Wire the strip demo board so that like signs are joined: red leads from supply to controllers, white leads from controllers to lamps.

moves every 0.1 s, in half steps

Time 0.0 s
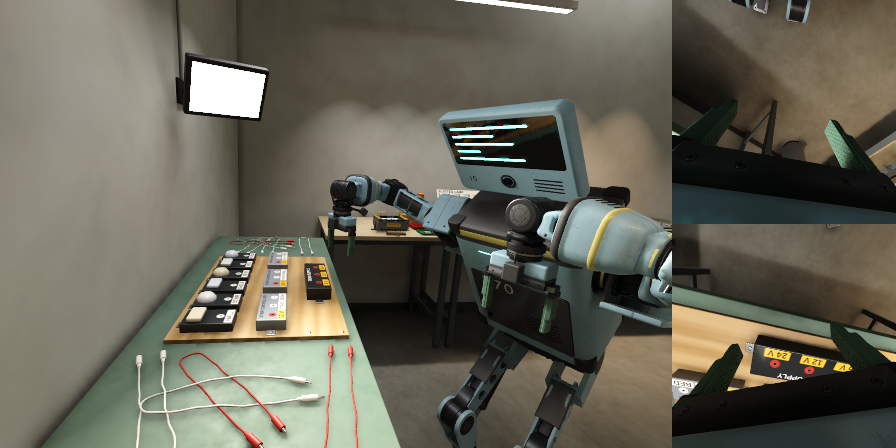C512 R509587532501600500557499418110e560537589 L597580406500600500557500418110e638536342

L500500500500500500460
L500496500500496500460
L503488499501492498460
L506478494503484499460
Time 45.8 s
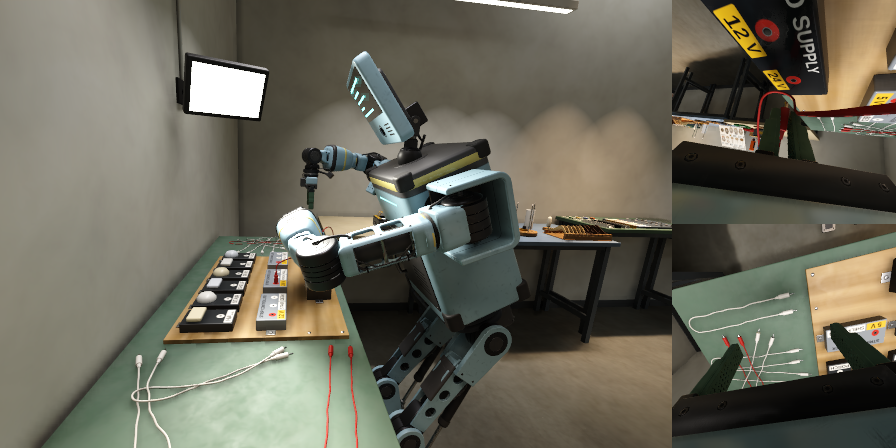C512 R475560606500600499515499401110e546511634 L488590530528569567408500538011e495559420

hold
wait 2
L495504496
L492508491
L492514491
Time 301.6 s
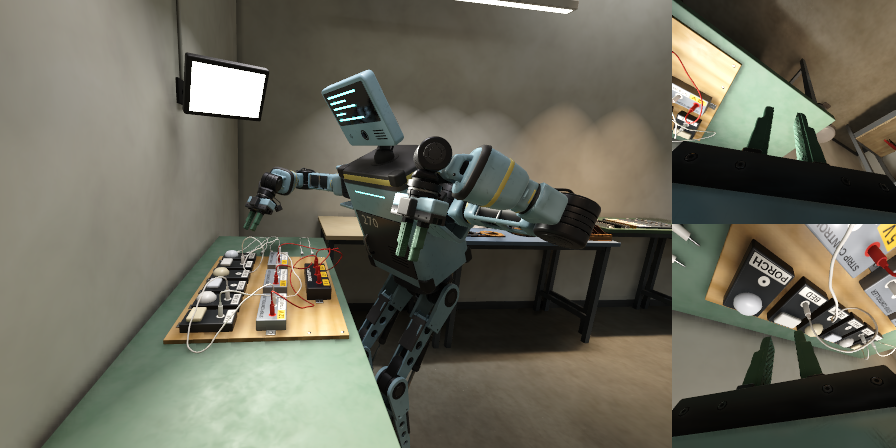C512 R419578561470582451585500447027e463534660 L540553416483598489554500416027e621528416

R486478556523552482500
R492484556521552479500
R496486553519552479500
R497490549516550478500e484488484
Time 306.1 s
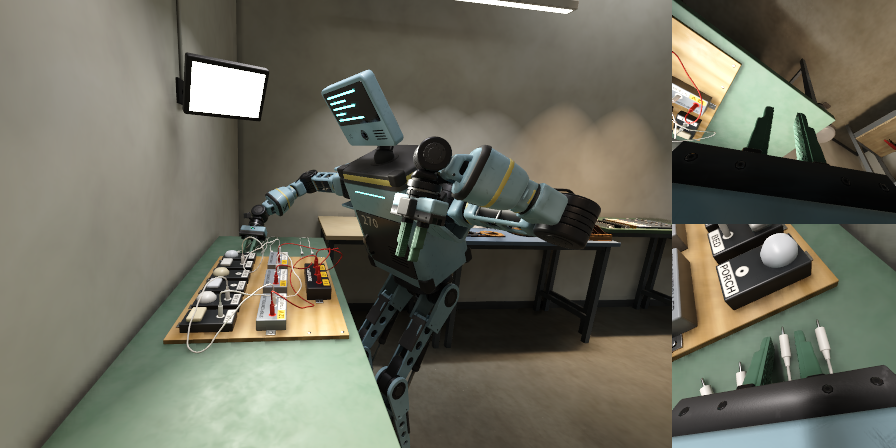C512 R409612591492565424401500511027e471536666 L540553415483598489554500416027e621528416

hold
R502504501
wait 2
R502502501
R501500503
R501502504
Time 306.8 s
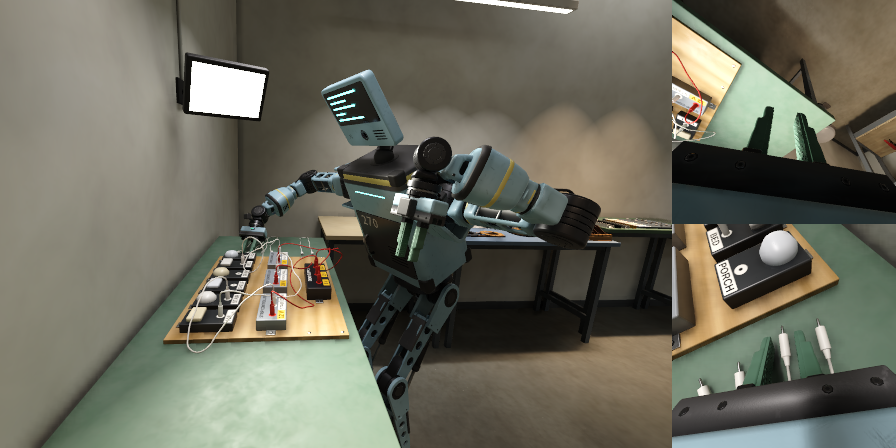C512 R409612591492564424401500511027e471536666 L540553415483598489554500416027e621528416

R501504504
R501504504500500500500
hold
hold
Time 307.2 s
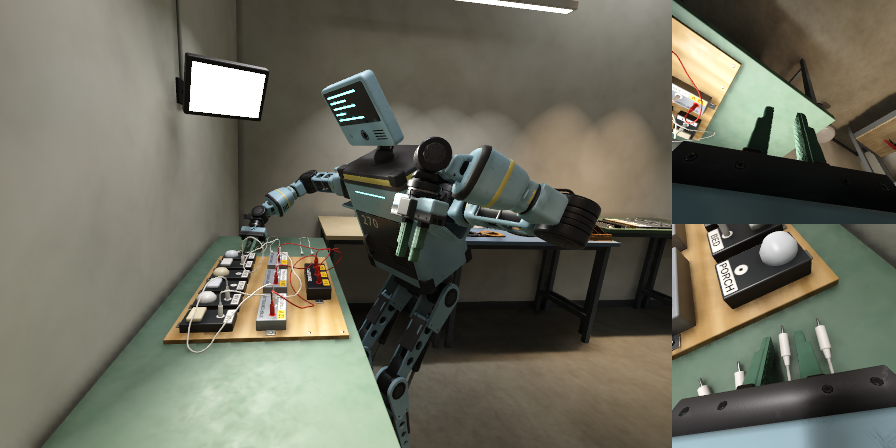C512 R409612591492564423401500511027e471536666 L540553415483598489554500416027e621528416

R501504504502500501473
hold
hold
hold
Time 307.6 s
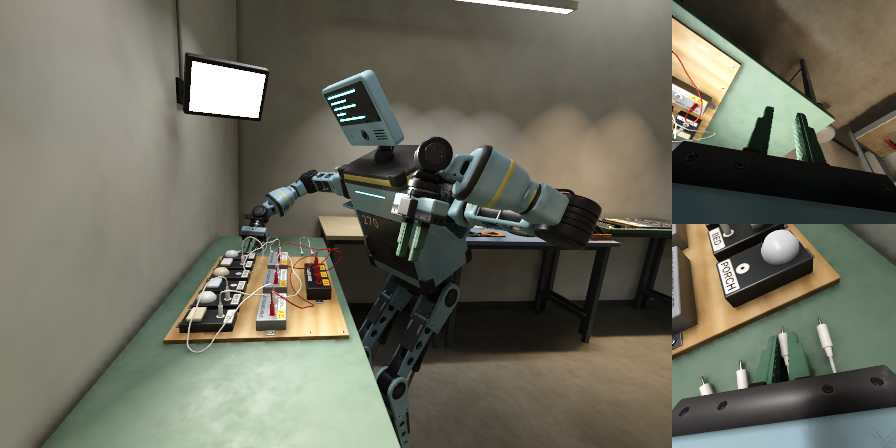C512 R410612592492564424401500511011e471536667 L541553415483598489554500416027e621528416

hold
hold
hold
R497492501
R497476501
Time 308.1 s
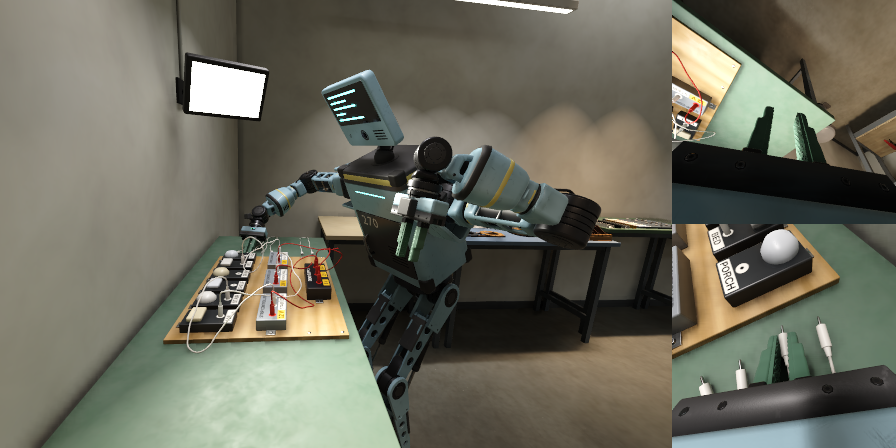C512 R409612592492564424401500511011e471536667 L540553415483598489554500416027e621528416

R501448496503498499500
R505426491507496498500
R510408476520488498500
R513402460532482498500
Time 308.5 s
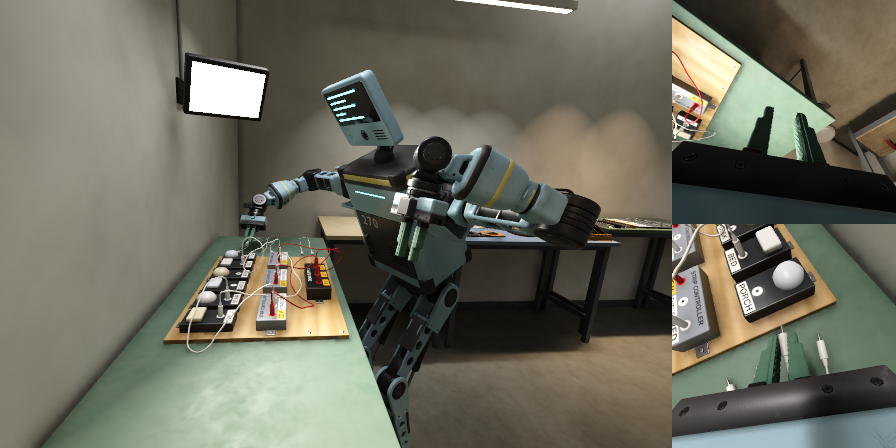C512 R410600591494568426400500509011e474534669 L540553415483598489554500416027e621528416

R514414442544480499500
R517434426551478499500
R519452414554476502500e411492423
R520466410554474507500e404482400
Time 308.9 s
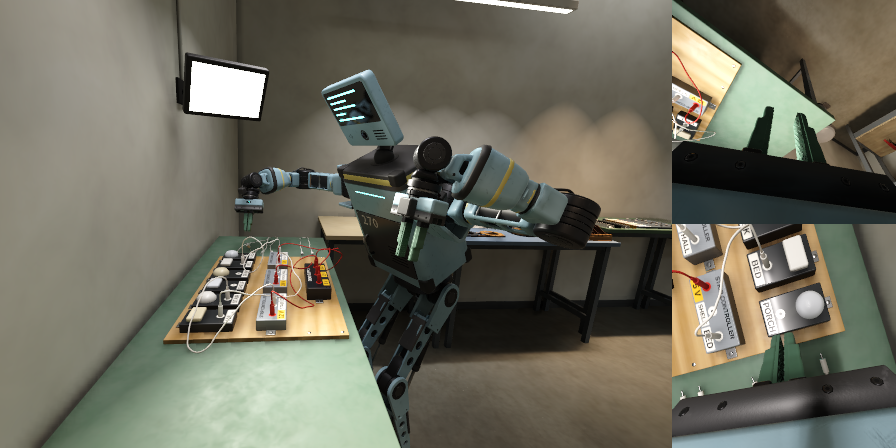C512 R414582575505590457401500490000e461533658 L540553415483598489554500416027e621528416

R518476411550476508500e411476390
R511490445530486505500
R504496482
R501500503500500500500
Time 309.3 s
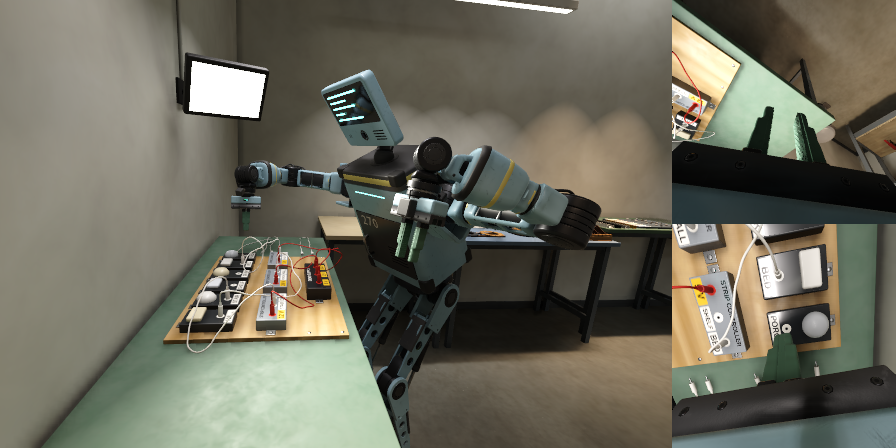C512 R416579563504598480402499479000e449530643 L540553415483598489554500416027e621528416

hold
hold
R500490500498502499521
R500478506498504499500
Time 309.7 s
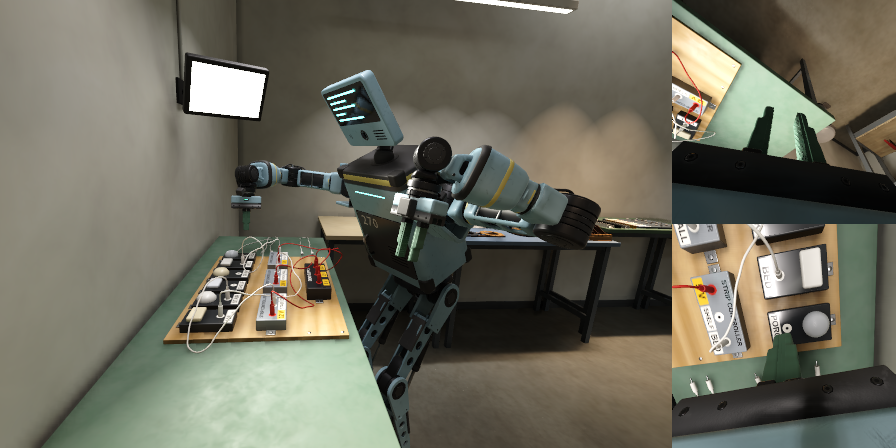C512 R416578563504598479402500479005e449529643 L540553415483598489554500416027e621528416

R498464525492510499500
R496458545488518498500
R494464578482524496500
R492480603480528498500
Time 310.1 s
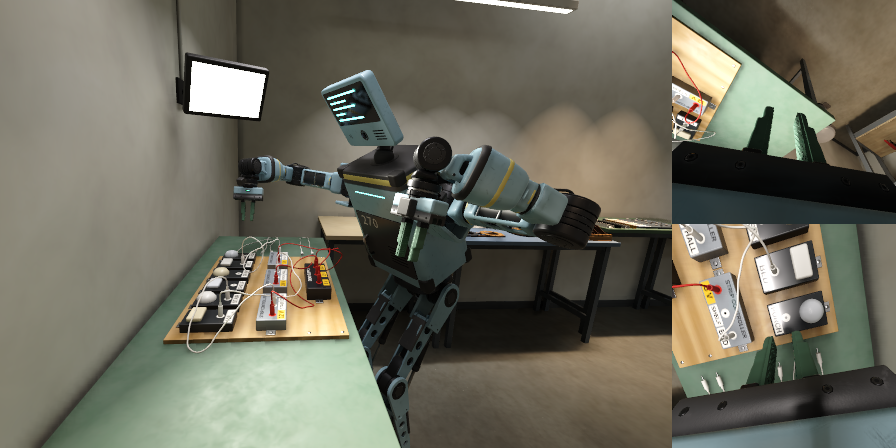C512 R415570572502596471400500491021e456529653 L540553415483598489554500416027e621528416

R489518606479528500500
R490554589481526500500
R493582554487518500500
R495592522494510500500
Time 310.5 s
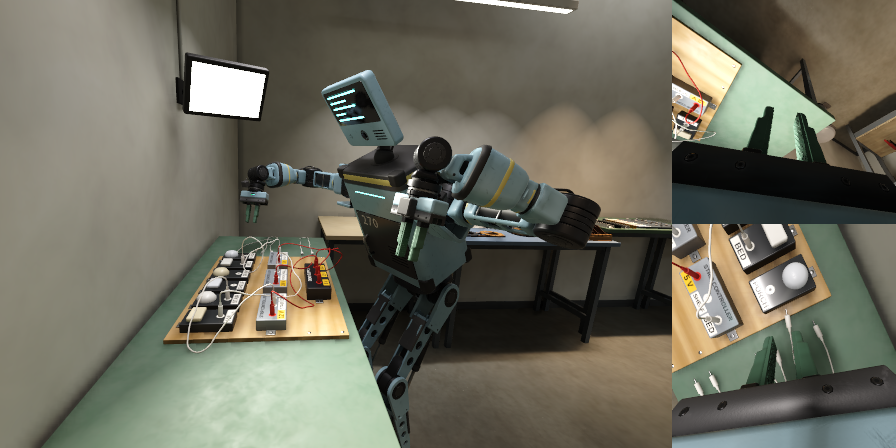C512 R414579591496591458400500510021e472532667 L540553416483598489554500416027e621528416

R495584503496506501500
R496568499
R499546497
R501528498
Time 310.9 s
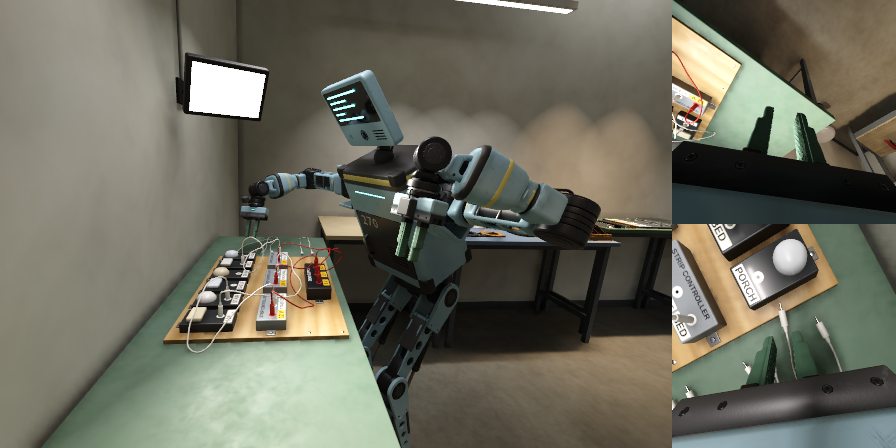C512 R413594591494590456401500513021e472533667 L540553415483598489554500416027e621528416

hold
hold
hold
R500500500
R501502498
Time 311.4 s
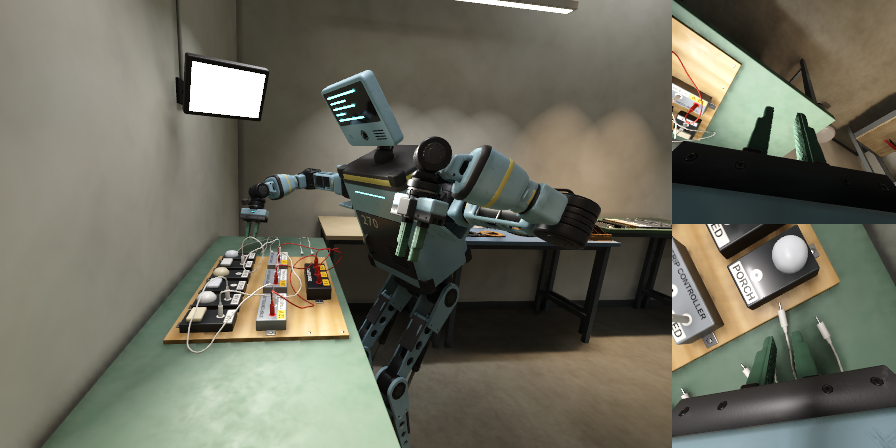C512 R413596591494590456401500512021e472533667 L540553415483598489554500416027e621528416

R499506489
R497512476500498500500
R496524465500496500500
R496536459501496498500
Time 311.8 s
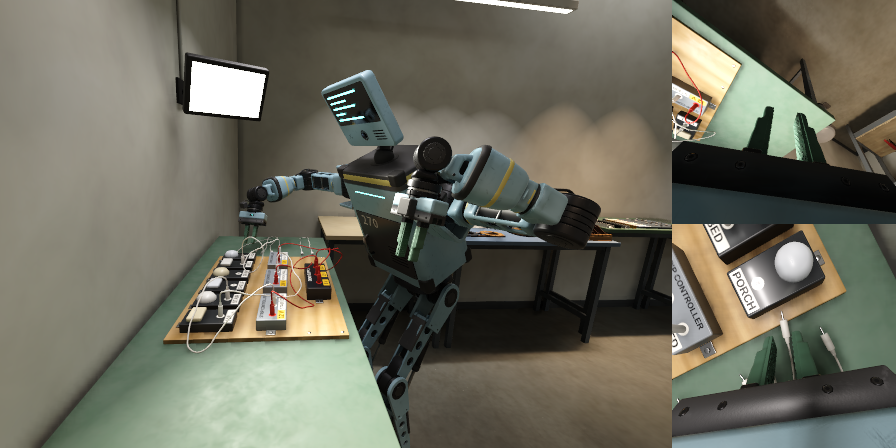C512 R413600585495590456401500511021e468534665 L540553415483598489554500416027e621528416

R496540467
R497538482502498501500
R500526494
R501516498
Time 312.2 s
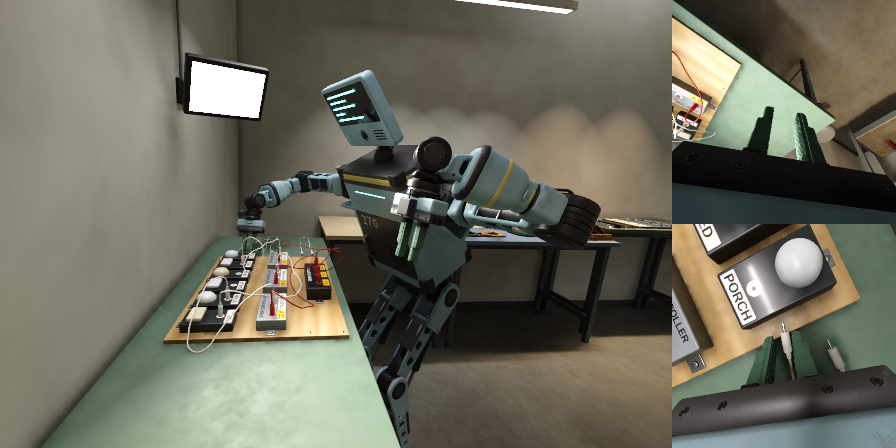C512 R412606582496590457400500509021e464536661 L540553415483598489554500416027e621528416

R500508500
hold
hold
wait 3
R500504500
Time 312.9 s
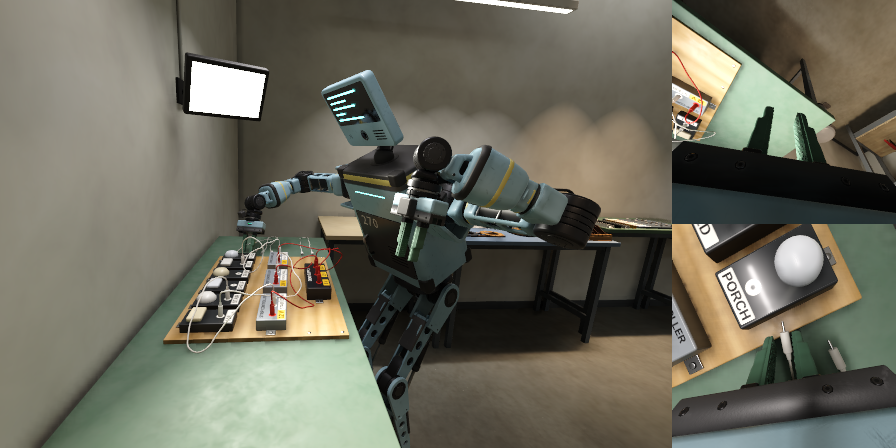C512 R412607582496590457400500509021e464536661 L540553415483598489554500416027e621528416

R500506500
R500510500
R500510500
R500510500
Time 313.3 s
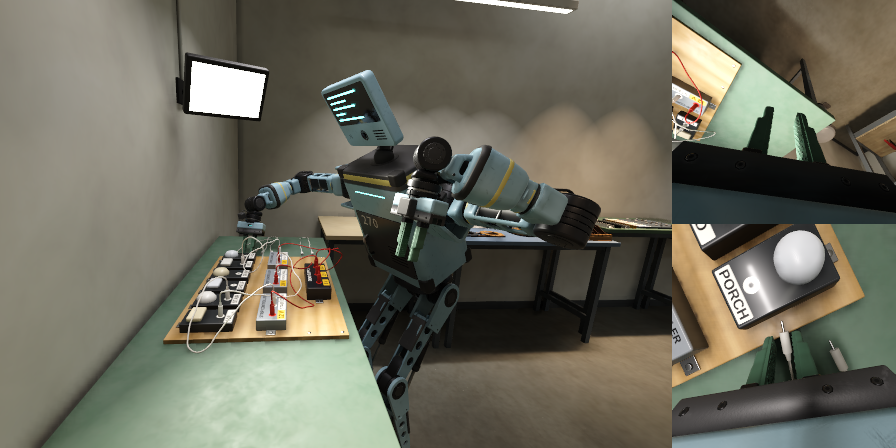C512 R412609582496590457400500509021e464537661 L540553415483598489554500416027e621528416

R498508499
R500508500
R500510500
R500510500
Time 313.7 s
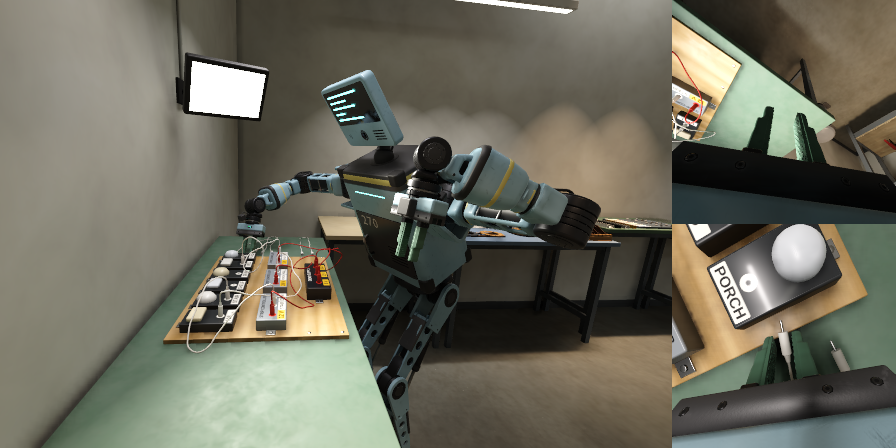C512 R412611582496590457400500509021e463537660 L540553415483598489554500416027e621528416

R500510500
R500500500
hold
hold
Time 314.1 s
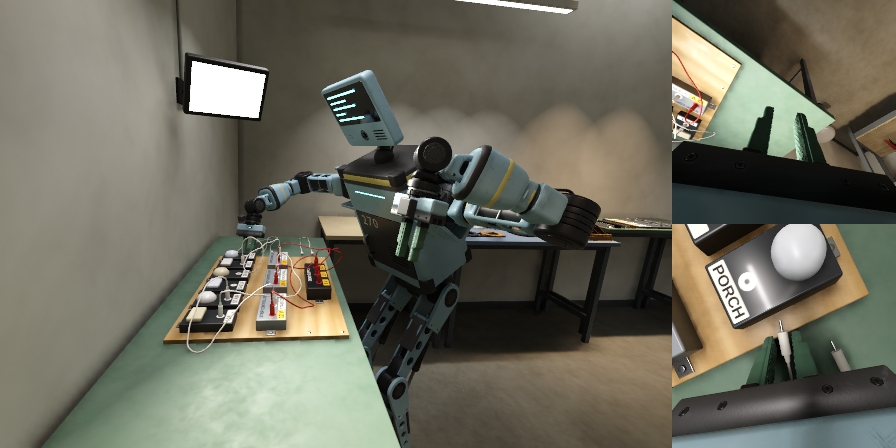C512 R412611582496590457400500509021e463537660 L540553415483598489554500416027e621528416

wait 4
R500502500
hold
hold
R500500500
R501500503
R501500504
R501502504
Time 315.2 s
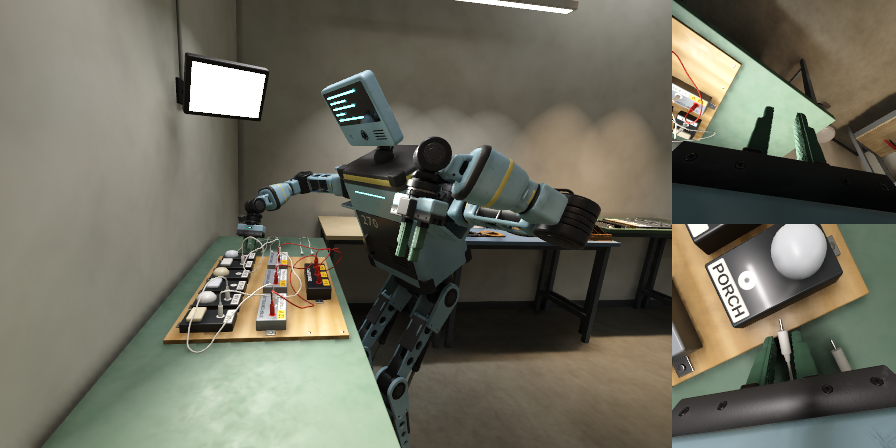C512 R412611582496590457400500509021e463537661 L540553415483598489554500416027e621528416

hold
hold
hold
R500500500500500500479
hold
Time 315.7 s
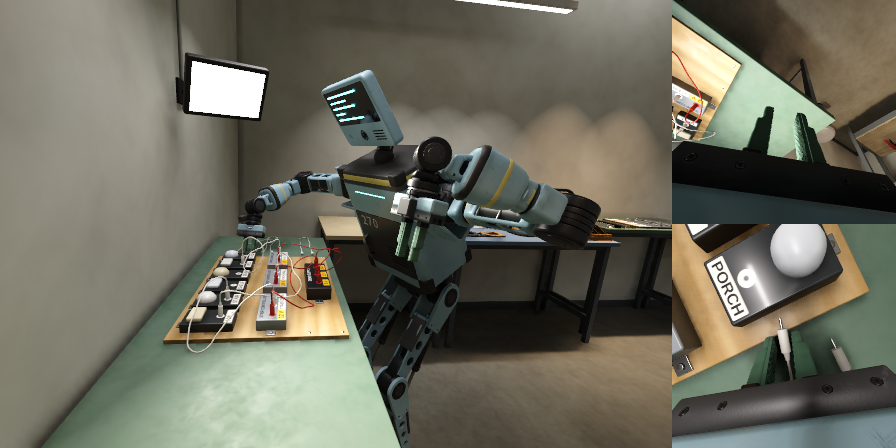C512 R412612582496590457400500509013e464537661 L540553415483598489554500416027e621528416

hold
hold
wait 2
R499488502
R499476510
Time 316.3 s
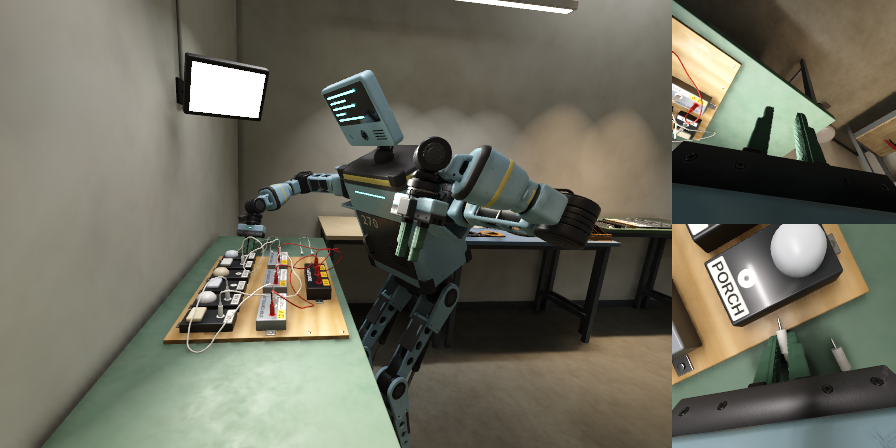C512 R412611583496590457400500509011e464537661 L540553415483598489554500416027e621528416

R498470539498496499500
R496478566498492499500
R495502570500492500500
R495526555500494500500
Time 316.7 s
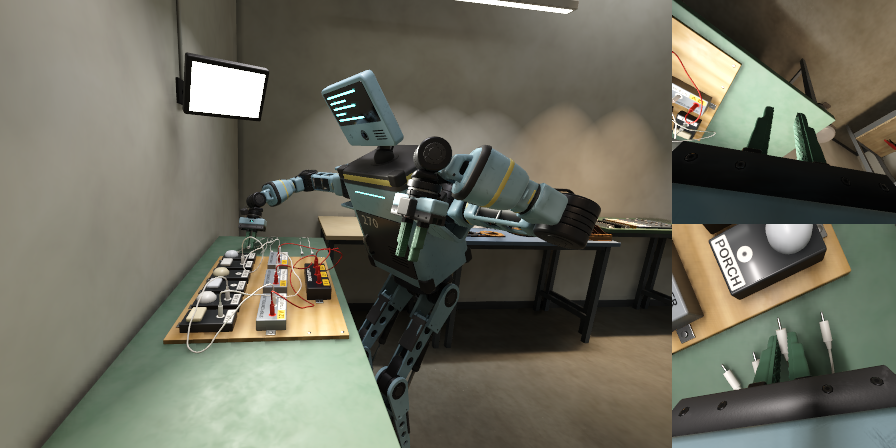C512 R411607594498590456400500505011e469535666 L540553416483598489554500416027e621528416

R498532531
R498524512
R499514502
hold
